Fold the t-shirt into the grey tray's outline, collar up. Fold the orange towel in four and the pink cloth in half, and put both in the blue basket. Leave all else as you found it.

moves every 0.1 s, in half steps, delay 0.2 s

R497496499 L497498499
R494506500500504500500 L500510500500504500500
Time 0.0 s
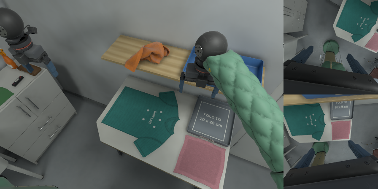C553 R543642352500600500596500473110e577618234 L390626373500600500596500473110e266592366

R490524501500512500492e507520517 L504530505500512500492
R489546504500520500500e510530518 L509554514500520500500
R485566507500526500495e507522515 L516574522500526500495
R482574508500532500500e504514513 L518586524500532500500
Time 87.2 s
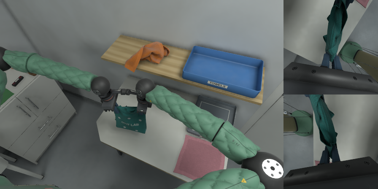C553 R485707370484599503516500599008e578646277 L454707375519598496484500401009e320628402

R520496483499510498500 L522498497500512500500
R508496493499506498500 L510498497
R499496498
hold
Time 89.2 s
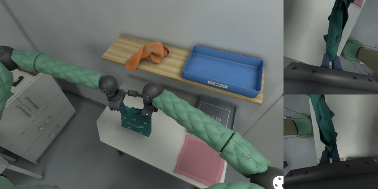C553 R492707366485599504527500596008e581648267 L461707375518598495473500404009e329628402

B500483495
B500476493
B500469491
B500464489
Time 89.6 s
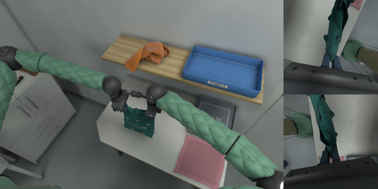C553 R498707363485599504528500596008e585648263 L467707372519598494472500404009e335628402

B499460487
B499455486
B499453486
B499449484
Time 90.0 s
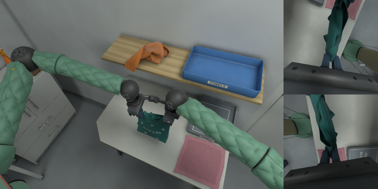C553 R519707354485599505531500595008e601648252 L488707364518598494469500405009e355628399

B499449484
B500449484
B500452485
B499453485
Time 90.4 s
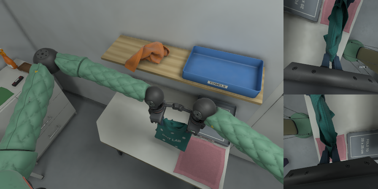C553 R546707341485599506536500593008e622648236 L515707353518598493464500407009e383628393

B499458487
B500463489
B500468490
B500474492
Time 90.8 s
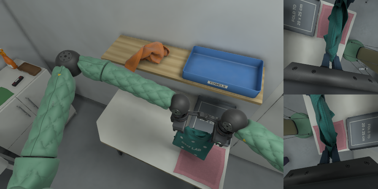C553 R569707329486599506540500592008e641648220 L539707341517598492460500408009e409628388

B500481494
B500488496
hold
hold
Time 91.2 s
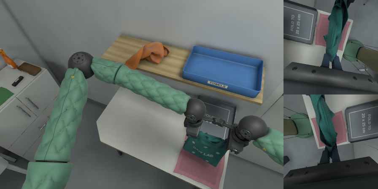C553 R581707322486599507542500591008e652647211 L551707335517598492458500409009e424628384

hold
hold
hold
hold
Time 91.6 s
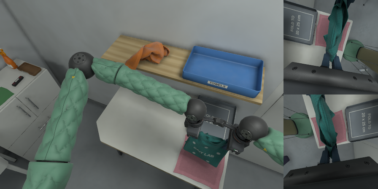C553 R581707322486599506542500591008e653647210 L551707335518598492458500409009e425628383

hold
hold
hold
hold
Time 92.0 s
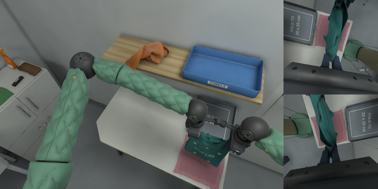C553 R582707321486599507542500591008e653648209 L552707335517598492458500409009e426628383

hold
R499496498
Re500510506 Le506514500
Re498516507 L497496499e506518498
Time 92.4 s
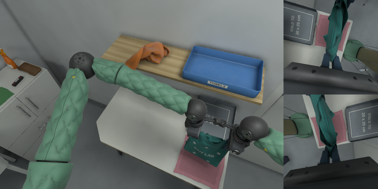C553 R581707321486599507542500591008e653648209 L551707335517598492458500409009e426628383

Le504520499
Re499516509 Le504520499
Re499520509 Le504520499
Re498524507 Le506524498
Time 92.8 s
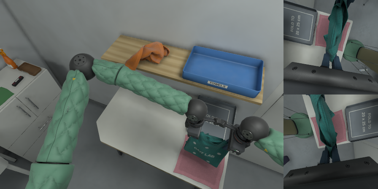C553 R581707321486599507542500591008e653650209 L551707335517598492458500409009e425630383

Re498522507 Le506524498
Re499526509 Le504528499
R497494499e499526509 L497494499e503528497
Re499528509 Le503530497
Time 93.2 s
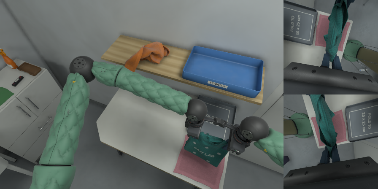C553 R581707321486599507542500591008e653654209 L551707335517598492458500409009e425633382

Re499528509 Le503530497
Re499528509 Le505530496
Re499528509 Le505530496
Re499528509 Le505528496
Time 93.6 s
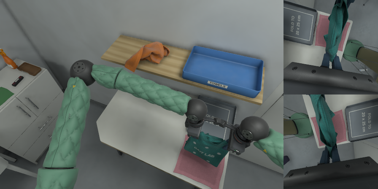C553 R581707321486599507542500591008e652659209 L551707335517598492458500409009e423637381

Re497528509 Le505530496
Re497528509 Le505532496
Re497530511 Le505532496
Re497530511 Le505530496
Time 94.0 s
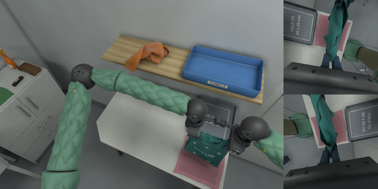C553 R581707321486599507542500591008e652665209 L551707335517598492458500409009e423642380

Re497528509 Le505530496
Re497528509 Le505532496
Re497530511 Le505534496
Re497530511 L497498499e507532496
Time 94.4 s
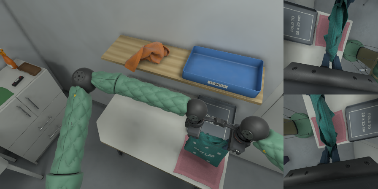C553 R581707321486599507542500591008e651670210 L551707335517598492458500409009e422647378

Re497528511 Le507530496
Re497528511 Le507530496
R496498499e497528511 Le507530496
Re497526511 Le507530496
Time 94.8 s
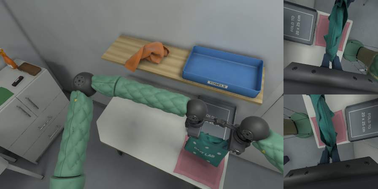C553 R581707321486599507542500591008e650676211 L551707335517598492458500409009e421652377

Re497522509 Le508526498
Re499518509 Le508522499
R497498499e499514509 Le508518499
Re499512509
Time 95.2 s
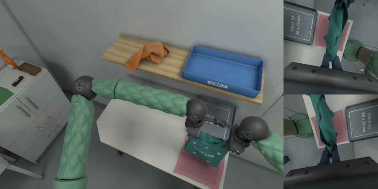C553 R581707321486599507542500591008e650681212 L551707335517598492458500409009e421656376

L497500499
hold
hold
hold
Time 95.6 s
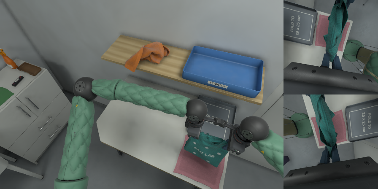C553 R581707321486599507542500591008e649683212 L552707335517598492458500409009e421658375

hold
R502498508502500499500 L502498508502500499500
R510500518504500499500 L508500518504502499500
R516502529507502496500 L516502531507502496500
R520504538509502495500 L521504539509500495500
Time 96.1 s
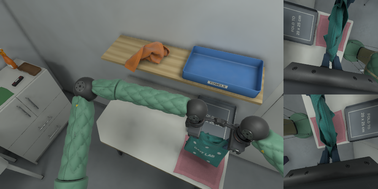C553 R582707323486599507542499591008e649683212 L552707336518598493458501409009e421658375

R522504541511502494500 L524504541511500494500
R522504541511502494500 L524504541511502494500e518508498
R523504539511500494500 L524506541511502494500
R524504541511500496500 L524504541511500494500
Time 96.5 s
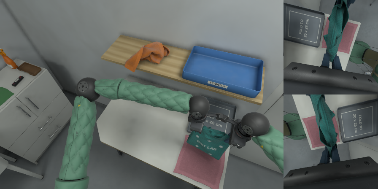C553 R587709331490598514542492590008e649684215 L558709345521598499458508410009e423659375

R522504541511502496500e499502517 L521504539511500494500
R524506541511502494500 L522506541513500494500
R522506541513500494500 L522508541513500494500
R522510541513500494500 L522510541513500494500
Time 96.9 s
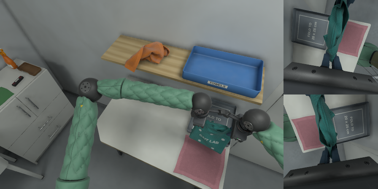C553 R592710339492597521542484589008e649685217 L563710353524597505458515411009e425660375

R521514539511500494500 L521512539513500494500e519510500
R517518534511500494500 L518518536511500494500e519510500
R513528527511500494500 L513526527509500495500
R509534520509500495500 L507534521509500495500
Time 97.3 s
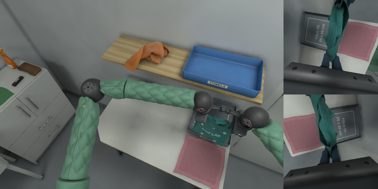C553 R598714350496595530541474587008e649686220 L569714363528595515459526413009e428661375

R504538513 L504536513
R501532508504500499500e502512506 L501534508504500499500
R499526504504500499500 L499528503504500499500
R498516501 L498518501
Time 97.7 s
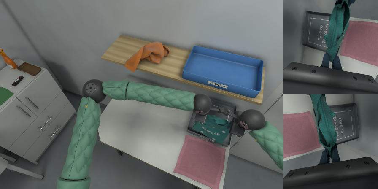C553 R601721354499594534540469586008e650690221 L571721368531593519460531414008e429664376

R497506499 L497506499
hold
L497496499
hold
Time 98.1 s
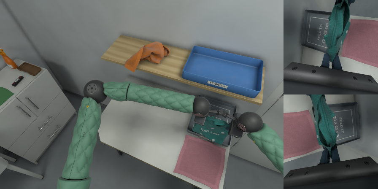C553 R601726354499593535540468586008e650691220 L571726368531593521460532414008e429666377

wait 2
R500504506504500499500 L500504506504500499500
R502512514505500496500 L504512513506500498500
R507522523505500496500 L509522522505500496500
R512528530508500498500 L511528528507500496500e516522505
R514530531508500498500 L512532532507500496500e518522505
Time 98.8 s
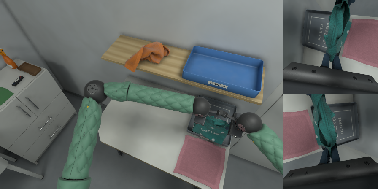C553 R601727356500593537540466585008e650692220 L572727370531592522460534415008e430667377

R514528529505502496500 L514528529506500498500
R512528530505502496500 L512528530506500498500
R512530530 L510528532
R512530530504500499500 L512530532503500497500
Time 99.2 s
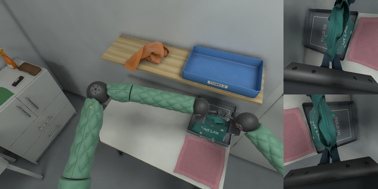C553 R605734363502591541539461584008e650694224 L575734377533591526461538416008e432670378

R512528532 L512530532
R512530532e494510533 L512528530e525530505
R512528530500500500500 L512528530500500500500e527530504
R511526528498500501500 L512528530498500501500e528534503
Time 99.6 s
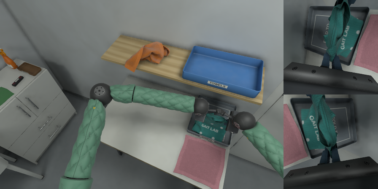C553 R608741369503590543539460583008e650698228 L578741383534590528461540417008e434675380

R512528530496500501500 L512530530496502501500
R512530530494500502500 L512528530494500502500
R514528529492500502500 L512528530495500504500
R512526530493500504500 L512526530493500504500
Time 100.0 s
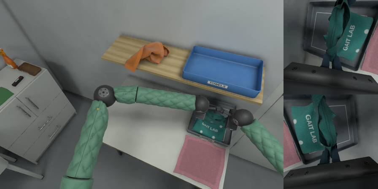C553 R611749377502591541539462584008e649699234 L582749391534591526460538417008e438680380

R512526530493500504500 L512526530490500503500
R512524530490500503500 L514526529490500503500e537540498
R512522532489500504500 L512526532491500505500
R512522530487500506500 L512522530489500506500
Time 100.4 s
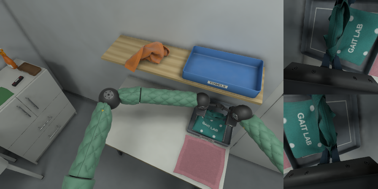C553 R614755383499593536540467585008e647701242 L585755397531593521460533414008e442688381

R513522527485502507500 L511520528485500507500
R510518524485502507500 L510518524485500507500
R507514523485500507500 L509514522485500507500
R508512518485500507500 L508512518485500507500
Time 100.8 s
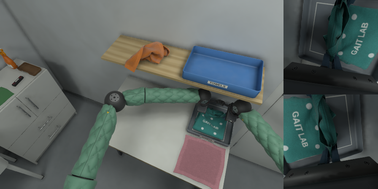C553 R617761390495596527541477588008e644703252 L588761404527596512458523412008e449694380

R507510517487500504500 L506510517485500507500
R505506515487500504500 L505506515487500506500
R502502512487500506500 L504506511489500506500
R502502508491500505500e478508543 L501502508490500503500e542524487
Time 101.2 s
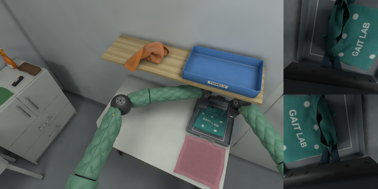C553 R620765395490598516543490590008e640705261 L590765409521598501457510410008e456700379

R502500506494500502500 L499500504492500502500
hold
R497494499498500501500 L497498499
R496496499
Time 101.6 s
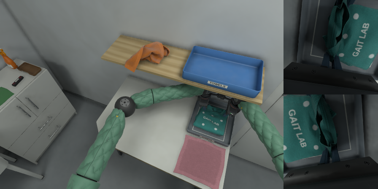C553 R621767398486599507542499591008e637705266 L592767412518598492457501410008e460703377

hold
hold
R499496496 L497498497498500501500
R500498494498500501500 L498500494
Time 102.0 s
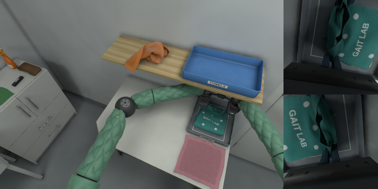C553 R621767398486599507542500591008e636705267 L592767412518598492457500410008e461703377

R499502490 L499502490498500501500
R498504488496500501500 L500504487497500503500
R500502487 L500504487
R501502489498500501500 L498502488498500501500
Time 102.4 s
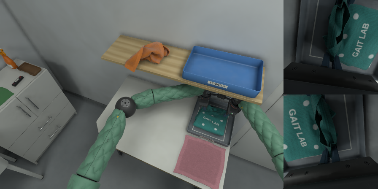C553 R621768397485599506542501591008e637705266 L592767411517598491457499410008e461703377

R499502490498500501500 L497500490
R498500492 L498500492498500501500
hold
R499498498 L499500496498500501500
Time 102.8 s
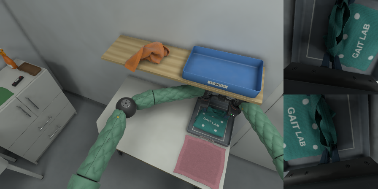C553 R622769395484599504542503591008e637705265 L592768409516598490457498410008e461704377

hold
hold
L497498499
hold
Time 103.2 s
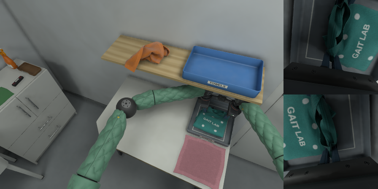C553 R622769394484599504542503591008e638706265 L592769408516598489457497410008e462704377

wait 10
R498498501498498501500 L495498497500498500500
R497498503498496501500 L494500496500494500500
R497498503500494500500 L494500496500494500500
R497498503502494499522 L495500497500494500522
R501498510501496497500 L499498504502496499500
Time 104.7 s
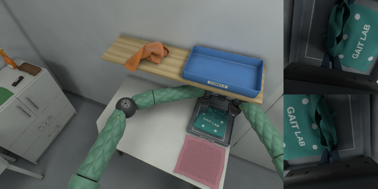C553 R622769395484599503540504591008e637706266 L592769408516598489460497408008e461704377

R506496517503498497540 L503498516502498499540
R507494523504498499532 L507496521504500499536
R509492522506500498528 L509494522506500498532e535512485
R506490517507500496500 L506490519508500498500e534506487
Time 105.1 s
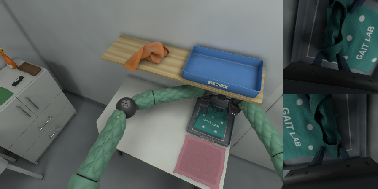C553 R623769397485599504538502592044e636706268 L592769410517598491462498407040e461704377

R506488511507500496500 L504488513507500496500
R501484508510500497500 L501484508509500495500
R499480504513500496503 L499480504513500494500
R501474502517500493500 L499472503517500493500
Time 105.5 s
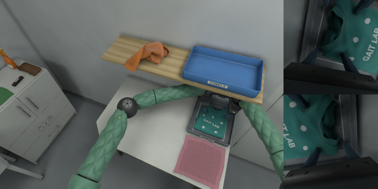C553 R625768402487599509538496593072e635706269 L595768414519598496462504408072e463703376

R499470504520500491500 L501468502520500491503
R499470504522500491500 L499470504524500490500
R501474502524500490500 L499476504524500490500e496482499
R499478503524500490500 L499478503522500491500
